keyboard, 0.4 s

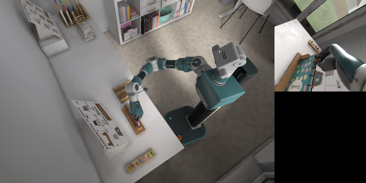R -22 1073 350, -20 91 -35, 49 -21 -84, 0, tips 14 41 123, 25 54 126, 5 55 124, -11 43 56, -22 42 51. Base. Camera 1990, -1 89 46, 100 1 0

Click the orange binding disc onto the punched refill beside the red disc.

> a1 r6 s1 thumb 1 0 1 index 0 -1 0 middle 0 -2 0
